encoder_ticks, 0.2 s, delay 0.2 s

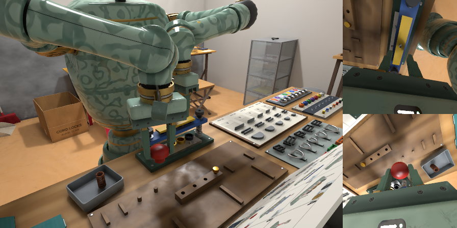R joints 119 31 -117 95 -99 86 -130, 528 -164 928, -1 0 -100, -31 -95 0, 42. L joints 110 13 -100 108 125 -96 31, 407 1 931, 0 1 -100, -100 3 0, 38. Torso joints 264. Base. Camera 857 -382 1199, -71 55 -43, 62 78 -2
3405,2401,713,3125,917,3025,572,42,3304,2196,905,3276,3472,960,2396,38,264,0,0,2048

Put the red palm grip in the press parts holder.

3303,2412,695,3010,896,2960,651,32,3288,2163,903,3245,3454,970,2397,38,264,0,0,2048
